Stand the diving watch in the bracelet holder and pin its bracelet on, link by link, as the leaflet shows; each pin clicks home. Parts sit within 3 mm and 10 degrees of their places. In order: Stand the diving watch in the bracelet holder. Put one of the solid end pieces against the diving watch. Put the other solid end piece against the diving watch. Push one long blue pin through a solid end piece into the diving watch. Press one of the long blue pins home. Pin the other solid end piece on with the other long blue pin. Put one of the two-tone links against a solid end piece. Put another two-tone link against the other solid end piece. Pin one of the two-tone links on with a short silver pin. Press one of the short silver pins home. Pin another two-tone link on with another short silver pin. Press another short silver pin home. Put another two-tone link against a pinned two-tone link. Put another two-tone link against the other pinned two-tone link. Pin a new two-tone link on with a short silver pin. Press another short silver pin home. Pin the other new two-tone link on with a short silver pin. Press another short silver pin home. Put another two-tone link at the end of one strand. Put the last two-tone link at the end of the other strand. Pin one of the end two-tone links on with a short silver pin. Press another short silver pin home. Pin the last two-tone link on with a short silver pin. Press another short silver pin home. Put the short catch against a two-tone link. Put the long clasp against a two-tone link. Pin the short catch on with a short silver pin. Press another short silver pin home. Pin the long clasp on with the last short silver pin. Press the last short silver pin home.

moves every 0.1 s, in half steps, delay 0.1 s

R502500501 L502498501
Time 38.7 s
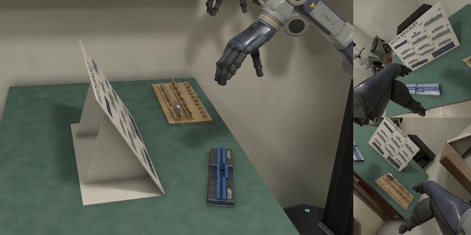C526 R547595647500600500408500461096t515488623i521606624m504606625r487607622l472604602e610607672 L544609535500600500592500539096t515512623i521394624m504394625r487393622l472396602e628605552

Rm500498500
Ri498500500m500481499r500489501l500498501
Ri496500500m500456485r500458494l502476507
Ri495500500m502444462r502436467l506446496
Rm502458456r503448447l507438468
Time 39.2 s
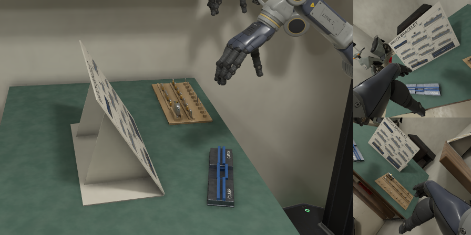C526 R547595647500600500408500461081t515488623i517606624m504562610r488564614l474578609e610607672 L544609535500600500592500539096t515512623i521394624m504394625r487393622l472396602e628605552

Ri498500500m502481468r502475456l504461454
Rl502488462
Rm500499494l500500484
Rt500501500i500499500m500500495r500501495l501501494
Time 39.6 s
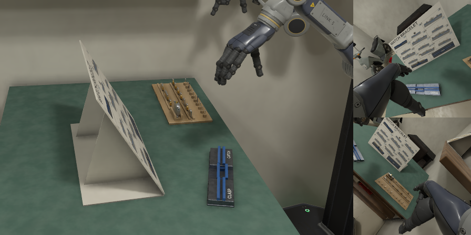C526 R547595647500600500408500461071t515488623i516605624m506543578r490539571l479539562e610607672 L544609535500600500592500539096t515512623i521394624m504394625r487393622l472396602e628605552

R505504503t500509501i499491501 L505496497
R510510509t500513501i500488501 L510488492
R515518514t500515501i500485501 L517476484
R519528522t500513500i500486500e528502340 L522468479
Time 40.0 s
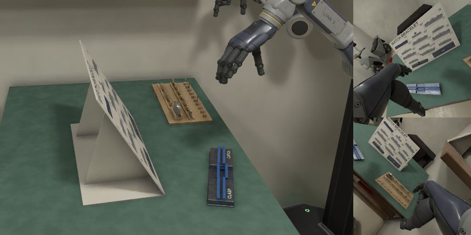C526 R548597649500600500408500461056t515498624i515595625m506544574r490540567l479539559e612608667 L545607534500600500592500539096t515512623i521394624m504394625r487393622l472396602e628605552

R524536525t500513500i500487500e523488334 L525462476
R533550532t500514500i500488500e523470353 L532448465
R540564546t500513500i500488500e523464384 L540434457
R541566548t500510500i500489500e524470426 L547424455
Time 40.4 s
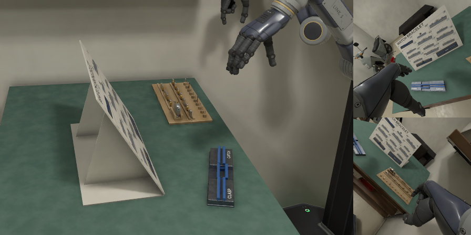C526 R554608656500600499408500461028t515516624i515577625m506543574r490540567l479539559e618603628 L552595526500600500592500539096t515512623i521394624m504394625r487393622l472396602e624603548

R536558543t500508500i500495500e522482464 L549422455
R525538531t500501500i500496500e516492486 L539438463
R514518516t500502500e509496496 L525458476500500500500e479480463
R507506506t500503499i500495499r500500499e504500499 L515468483e509482426
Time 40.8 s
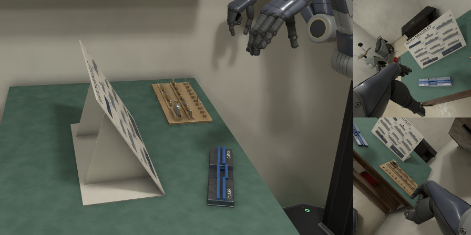C526 R559617663500600500408500461020t515522624i515571625m506543574r490540567l479539559e621601623 L560583519500600500592500539096t515512623i521394624m504394625r487393622l472396602e617599542

R503504503t500501500i499500500e504500501 L513470483e536474389
R505504503t500504499i500496499e504500501 L519476482e550466383
R507504506t500499500i500501500 L521478485e543466410
R505504505t500503500i500497500 L527464478e538452413
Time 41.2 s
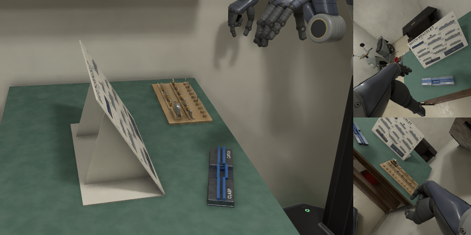C526 R560618664500600500408500461016t515525624i515568625m506543574r490540566l479539559e622601623 L563577515500600500592500539096t515512623i521394624m504394625r487393622l472396602e623594522

Rt501509498i501492498m500500497r500501498l500500498 L536440466e547426394
R501500502t501514497i502487497r500500497 L547426455e555410393
Rt499497501i499503501m500500501r500500501l500500501 L550422451e557410412
Rt499492502r500500502 L547428455e550420437
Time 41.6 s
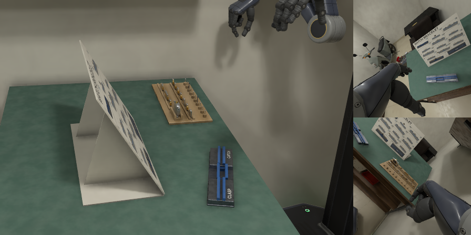C526 R560618664500600500408500461001t516534622i517559623m506543571r490540564l479539558e622601623 L571564507500600500592500539096t515512623i521394624m504394625r487393622l472396602e633579501

Ri498510502 L539436463e543432456
L529450475e532448471
L519468484e521466483
L510484492e515482491
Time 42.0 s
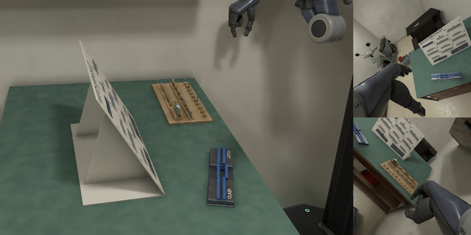C526 R560618664500600500408500461016t515525624i515569625m506543574r490540566l479539560e622601623 L579552498500600500592500539096t515512623i521394624m504394625r487393622l472396602e644563490

L504492499
hold
hold
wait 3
R501500504 L503498505
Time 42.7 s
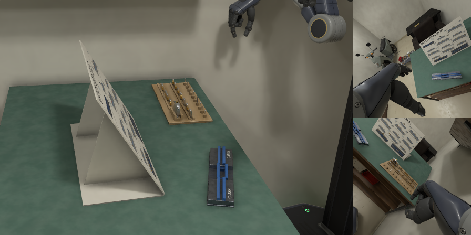C526 R560618664500600500408500461017t515524624i515569625m506543574r490540566l479539560e622600623 L579551498500600500592500539096t515512623i521394624m504394625r487393622l472396602e645562489

hold
R503500505
hold
hold
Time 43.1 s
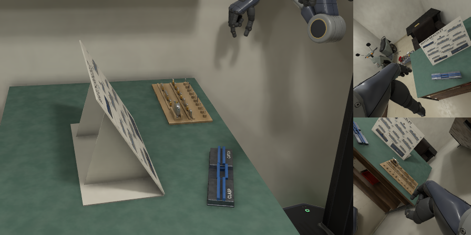C526 R560618664500600500408500461017t515524624i515569625m506543574r490540566l479539560e622601623 L579551498500600500592500539096t515512623i521394624m504394625r487393622l472396602e645562489

hold
B501504497
B503512490
B505521483
R502498494 B507529477
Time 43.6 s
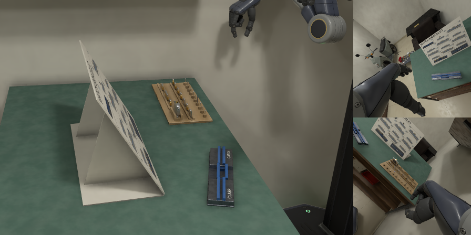C526 R561619664500600500408500462017t515524624i515569625m506543574r490540566l479539560e622601621 L578550498500600500593500538096t515512623i521394624m504394625r487393622l472396602e644562487

B509536471
B511543465
L502500499 B513548460
B515553456
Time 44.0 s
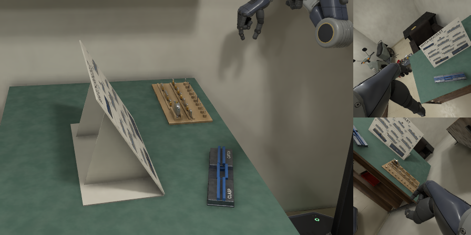C526 R568618655500600500405500470017t515524624i515569625m506543574r490540566l479539560e625601608 L571551488500600500595500530096t515512623i521394624m504394625r487393622l472396602e635562473

B516557454
B517560451
B517562449
B517562449
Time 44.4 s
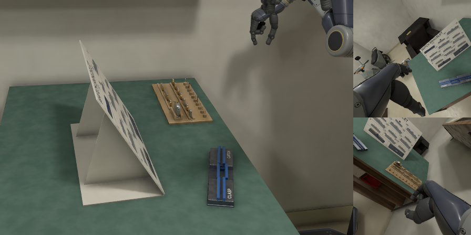C526 R578618639500600500401500486017t515524624i515569625m506543574r490540566l479539560e627601580 L554551473500600500599500514096t515512623i521394624m504394625r487393622l472396602e612562445

B517561450
B517559451
B516557454
B514552457
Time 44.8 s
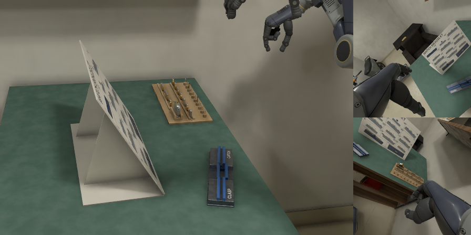C526 R585618621500600500400500501017t515524624i515569625m506543574r490540566l479539560e625601557 L536551461500600500600500499096t515512623i521394624m504394625r487393622l472396602e590562425

B512547461
B511541466
B509535472
B507527479
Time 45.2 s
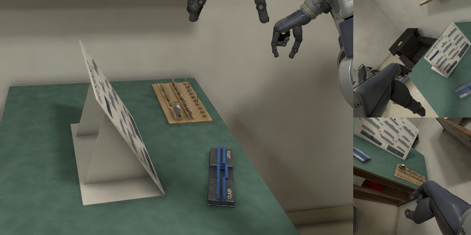C526 R588618609500600500401500511017t515524624i515569625m506543574r490540566l479539560e622601544 L524551455500600500599500489096t515512623i521394624m504394625r487393622l472396602e576562416

B505518485
B503510491
hold
hold
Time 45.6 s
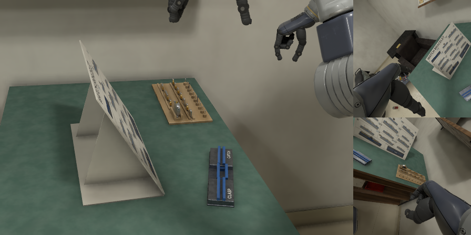C526 R589618603500600500401500516017t515524624i515569625m506543574r490540566l479539560e620601536 L517551453500600500599500484096t515512623i521394624m504394625r487393622l472396602e567562411

hold
hold
hold
hold
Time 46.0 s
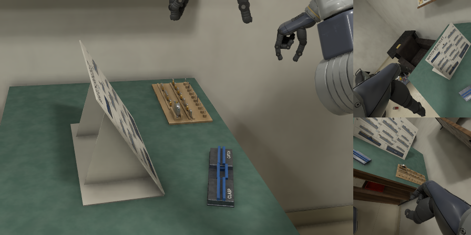C526 R590618604500600500401500516017t515524624i515569625m506543574r490540566l479539560e620601536 L517551454500600500599500484096t515512623i521394624m504394625r487393622l472396602e567562411

hold
hold
hold
R503502503 L503500503
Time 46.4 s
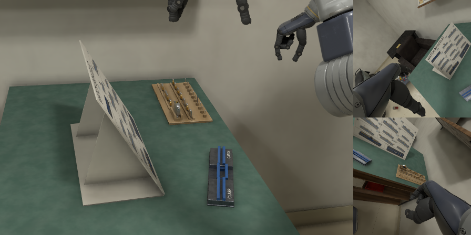C526 R589618604500600500401500516017t515524624i515569625m506543574r490540566l479539560e620601536 L517551453500600500599500484096t515512623i521394624m504394625r487393622l472396602e568562411

R502512501e500512500 L502510501e500512500
R502526501e500526500 L502524501e500526500
R502538501e500538500 L502538501e500538500
R502546501e501540496 L503546503e502548501
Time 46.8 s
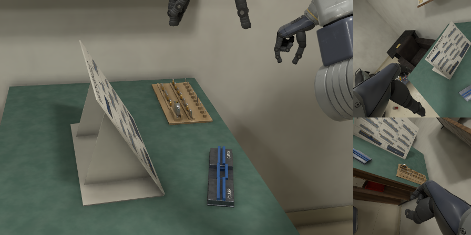C526 R589621604500600500401500516017t515524624i515569625m506543574r490540566l479539560e619603536 L517554453500600500599500484096t515512623i521394624m504394625r487393622l472396602e568565411

R502550501e500540494 L503550503e504550501
R503548503e499540496 L504546501e502548501
R503544503e500540500 L504540501e500544500
R502540501e502540501 L503538503e500540500
